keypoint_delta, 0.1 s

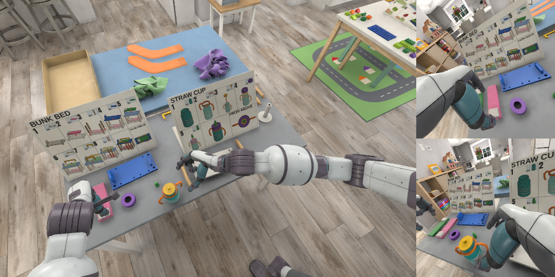R -84 771 299, -61 69 -40, -50 6 87, 57, tips 21 5 153, 21 111 155, 9 55 92. L -383 739 191, 0 100 0, 69 0 -72, 47, tips 21 -12 153, 21 -104 155, 8 -55 93. Camera 896, 1 85 53, 100 -1 0

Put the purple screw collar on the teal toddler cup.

R504506500496495500496494500t500500500i500500500m500500500 L500500500503500497496500503t500500500i500501500m500500500
